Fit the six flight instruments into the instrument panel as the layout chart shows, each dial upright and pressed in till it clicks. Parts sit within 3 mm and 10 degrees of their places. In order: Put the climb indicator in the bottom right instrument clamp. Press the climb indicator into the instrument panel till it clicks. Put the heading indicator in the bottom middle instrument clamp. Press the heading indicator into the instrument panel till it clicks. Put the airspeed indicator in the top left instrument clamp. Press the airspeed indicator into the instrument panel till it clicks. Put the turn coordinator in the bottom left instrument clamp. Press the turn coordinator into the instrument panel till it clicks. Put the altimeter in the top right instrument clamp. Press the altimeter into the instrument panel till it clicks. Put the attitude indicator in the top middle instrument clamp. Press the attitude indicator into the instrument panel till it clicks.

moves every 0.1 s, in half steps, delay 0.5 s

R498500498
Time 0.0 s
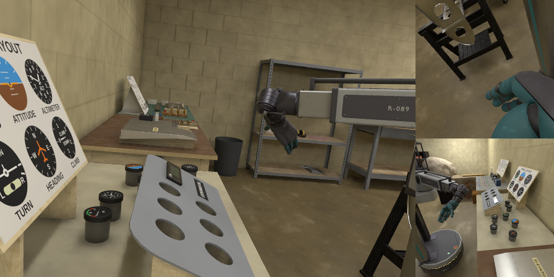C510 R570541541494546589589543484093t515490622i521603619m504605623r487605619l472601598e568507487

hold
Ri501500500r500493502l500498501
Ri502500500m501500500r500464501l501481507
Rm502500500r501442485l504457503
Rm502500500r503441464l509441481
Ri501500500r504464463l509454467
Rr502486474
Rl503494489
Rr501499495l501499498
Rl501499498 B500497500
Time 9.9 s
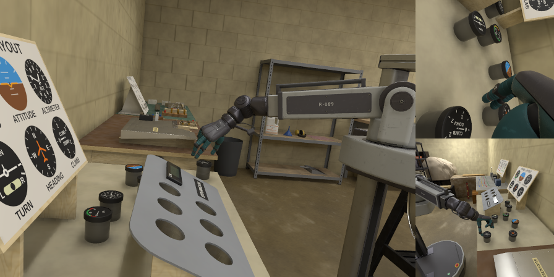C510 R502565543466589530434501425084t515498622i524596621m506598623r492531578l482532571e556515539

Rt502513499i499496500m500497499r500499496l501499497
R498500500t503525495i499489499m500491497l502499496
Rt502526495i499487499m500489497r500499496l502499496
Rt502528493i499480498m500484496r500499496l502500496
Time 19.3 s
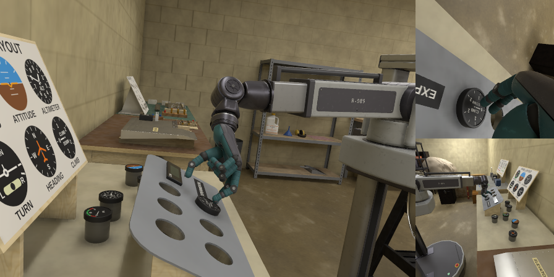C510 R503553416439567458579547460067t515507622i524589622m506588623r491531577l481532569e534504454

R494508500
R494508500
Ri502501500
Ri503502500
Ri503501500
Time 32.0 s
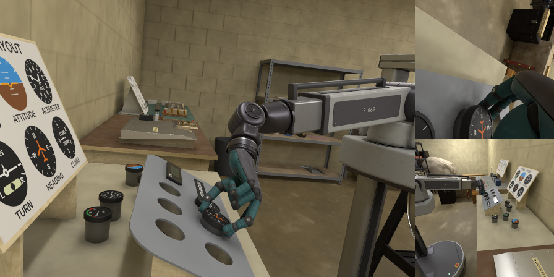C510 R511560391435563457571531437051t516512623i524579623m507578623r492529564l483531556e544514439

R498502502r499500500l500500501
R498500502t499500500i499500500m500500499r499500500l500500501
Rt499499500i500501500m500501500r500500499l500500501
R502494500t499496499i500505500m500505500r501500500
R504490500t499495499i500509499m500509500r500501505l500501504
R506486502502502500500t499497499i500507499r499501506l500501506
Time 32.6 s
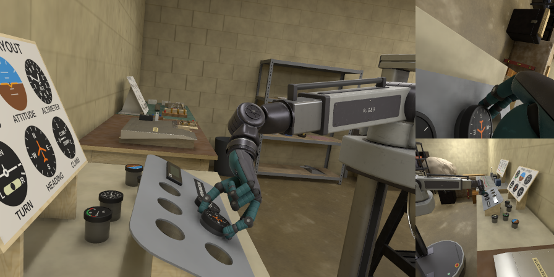C510 R510560391435563457571531437056t517510623i525582623m507580623r492529564l483531556e544515439

R504484504506504502500i500503500l500501510
R493478512508504506500t500501500i500499500r500500506l500500505
R483478521510504509500r500501507l500500503
R475486523508504508500l500500505
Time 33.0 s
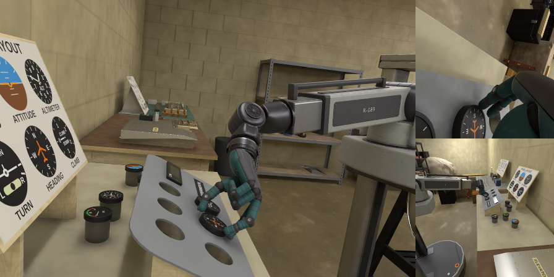C510 R511560391435563457571531437059t516509623i524584623m507581623r492529564l482531557e544514439

R473498519506502506500l500501505
R479510511l500501504
R486516503r500500501
hold
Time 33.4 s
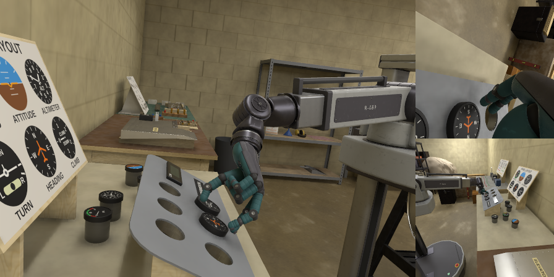C510 R511556393432562462568536436068t515506622i524589623m507589623r492530573l482531565e546511439

R492512500500502502500
hold
hold
R492502500502502500500t500499500i503501500m499501500
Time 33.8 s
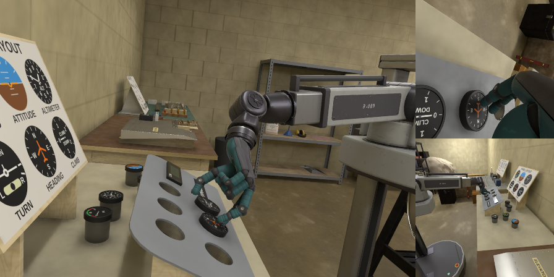C510 R507555396429561464567540437067t515507622i523589622m507589623r492531578l482532570e544509440

R494494504502504496500t500495500i504504499m499505500
R493482518503506486500t500492500i504508498m500508500
R490468536503506478500t500491500i503510498m500509500
R481456559504508470500i499506499
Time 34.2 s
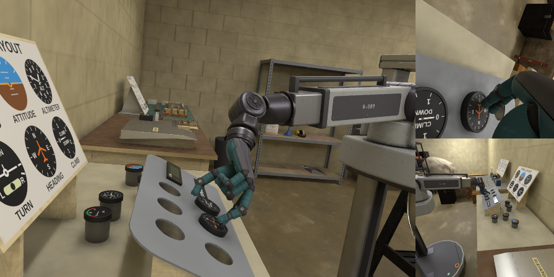C510 R507556397430561464567539437067t515507622i521589622m507589623r492531578l482532570e544510441

R468452578504510464500
R457454592504512462500i498499500
R451458598504510464500
R445462603504510468500
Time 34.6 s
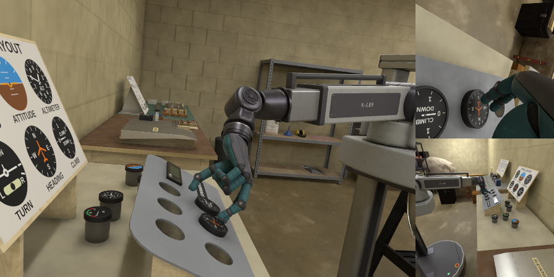C510 R506553399434567466568535435079t515501622i525595621m506595623r492531578l482532570e542508442

R440466609502510470500
R436472611501510476500
R434478611501510482500
R432484613499510486500
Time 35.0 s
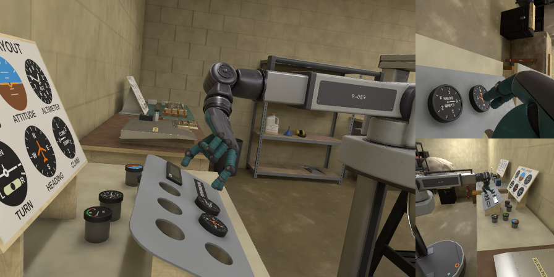C510 R500544416450582472570519431088t515496622i524599621m506599623r492531578l482532570e529498453

R430492611498508492500
R428504608496508498500
R428518608494508502500
R433538601494508506500
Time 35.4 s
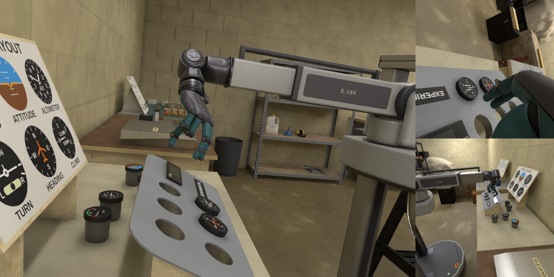C510 R488538439465591476567507426088t515496622i524598620m506599623r492531578l482532570e511492470

R439558589493508510500
R455578564496508508500
R470590539496506506500
R485588515
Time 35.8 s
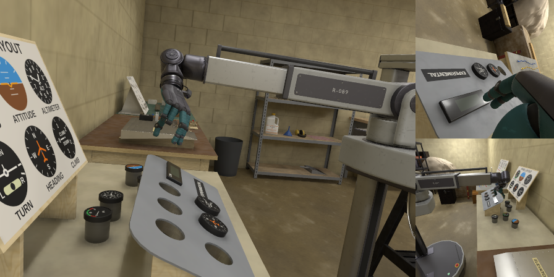C510 R474537462468592475563501422088t515496622i524598620m506599623r492531578l482532570e495491491

R496574504
R500552498
R502532498
R500514500
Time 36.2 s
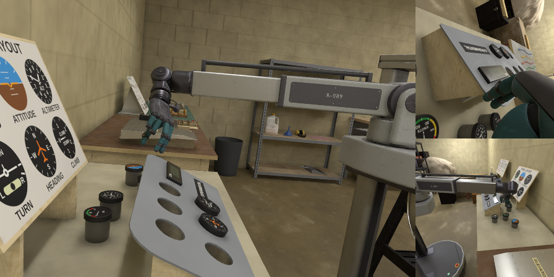C510 R462550478463589472559500419088t515496622i524598620m506599623r492531578l482532570e487502509

hold
hold
hold
R500500498
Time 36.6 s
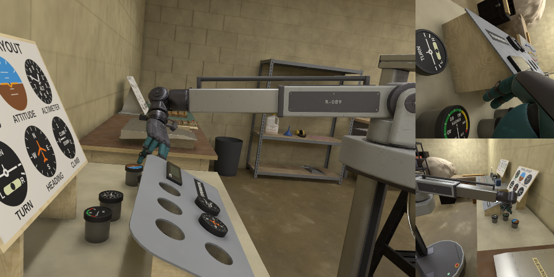C510 R461563480462588472558499419088t515496622i524598620m506599623r492531578l482532570e486516511

hold
R502500496
hold
hold
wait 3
